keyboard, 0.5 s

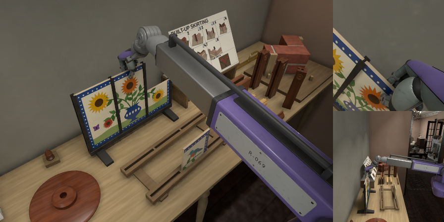R -150 575 844, -1 100 4, -76 -3 65, 8, tips 17 38 122, 24 62 122, 5 60 123, -8 29 70, -17 29 62. Base. Camera 904, 0 68 74, 100 0 0

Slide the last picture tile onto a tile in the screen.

> a1 r51 s14 z27 thumb -1 -15 0 index 0 15 0 middle 1 11 0 ring 0 2 5 little -2 2 6
